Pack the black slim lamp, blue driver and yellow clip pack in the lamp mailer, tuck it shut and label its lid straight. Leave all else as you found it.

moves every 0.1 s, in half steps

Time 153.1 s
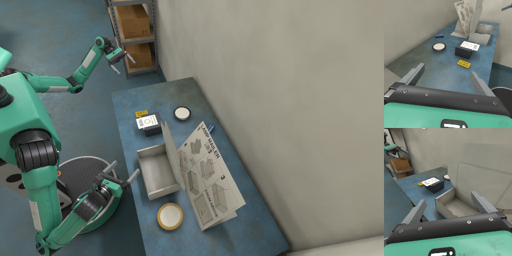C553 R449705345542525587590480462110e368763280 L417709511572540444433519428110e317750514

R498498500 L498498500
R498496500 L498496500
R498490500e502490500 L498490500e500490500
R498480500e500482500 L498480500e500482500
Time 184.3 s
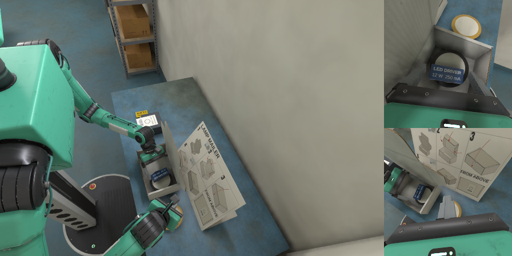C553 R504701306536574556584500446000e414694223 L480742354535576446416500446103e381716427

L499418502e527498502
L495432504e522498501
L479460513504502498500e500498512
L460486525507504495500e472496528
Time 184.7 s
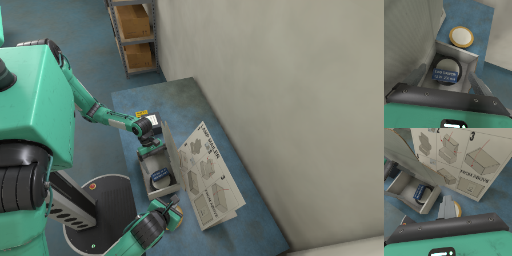C553 R504701306536574556584500446000e414694223 L480728354535577446416501446103e384716428

L434504543513506489500e439492550
L413514558516510484506e412484569
L407516569515512479500e394470584
L414516573515514474500e390454594
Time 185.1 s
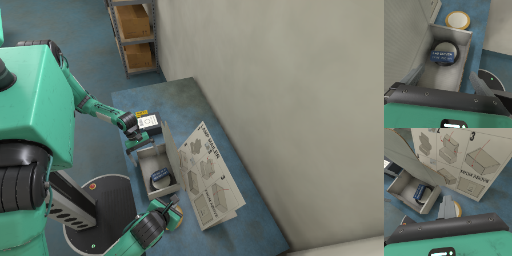C553 R504701306536574556584500446000e414694223 L462730367541578453414517453109e365712442

L431512580515514470500e398438600
L453504586512514468500
L482498596505512475500
L503492603500510488500
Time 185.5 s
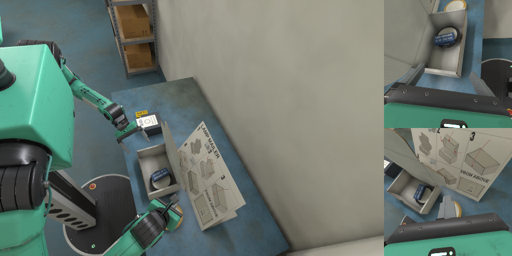C553 R504701306536574556584500446000e414694223 L451731386553571454416540464109e347696465

L513492609500508504500e521410612
L513494614500506516500e536404606
L504498618502504524500
L494502619507502532500
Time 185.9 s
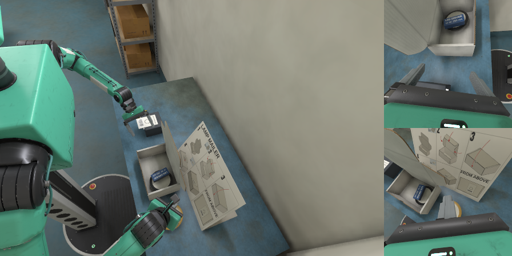C553 R504701306536574556584500446000e414694223 L453730411543576452410531468109e352676488

L485506618512500535500
L476510618517500535500
L469516618522498534500
L465524616526496531500
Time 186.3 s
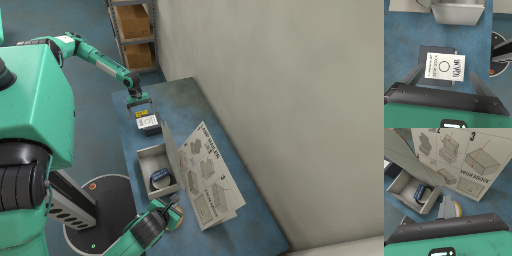C553 R504701306536574556584500446000e414693223 L449732438522590463405510470109e355661497

L462530610528494528500
L461536595529494522500
L473534563522496513500
L485530530512498507500
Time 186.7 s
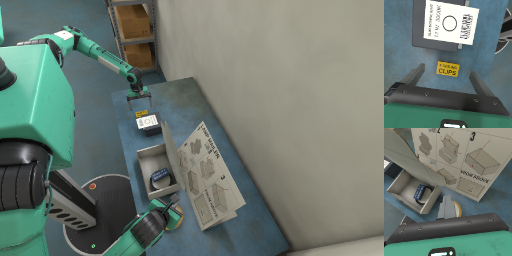C553 R504701306536574556584500446000e414693223 L442740459507598481405501468109e355656499

L494518510505500503500
hold
hold
hold
hold
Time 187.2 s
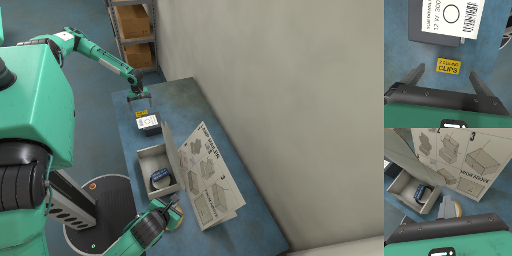C553 R504701306536574556584500446000e414693223 L441742460506598483405500468109e355657499

hold
L498498496
L499498495
L499498497
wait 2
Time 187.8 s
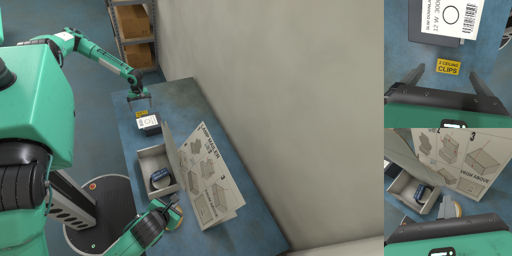C553 R504701306536574556584500446000e414693223 L441742460506598483405500468109e356657499

L497514498
L496532500
L496548500500502500500
L497554498
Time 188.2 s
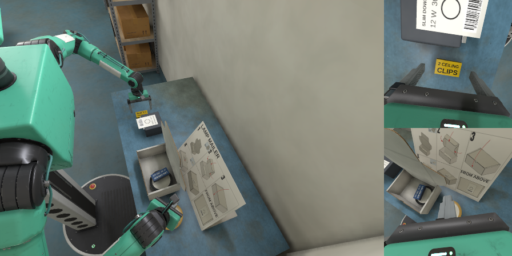C553 R504701306536574556584500446000e414693223 L441749460506598483405500468109e356661497

L498546496
L497534498
L498520496
L499508497
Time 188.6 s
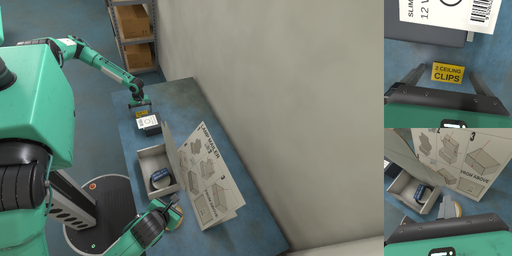C553 R504701306536574556584500446000e414693223 L440757459505598483405500468109e356666495

L498504499
L498504499500500500460
L498500499500500500460
L500498500500500500466
